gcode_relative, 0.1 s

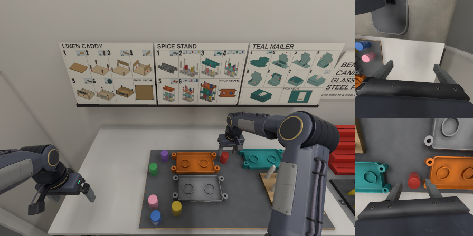R 576 -252 99, 0 1 -100, -12 99 1, 62. L 298 348 217, 0 0 -100, 0 100 0, 110. Base. Head 0 41. Camera 57 0 787, 75 0 -66, 0 -100 0

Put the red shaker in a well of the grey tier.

T1 G91 G1 X2.8 Y0.4 Z-0.6 A0.0 B0.1 C2.9 S62.5
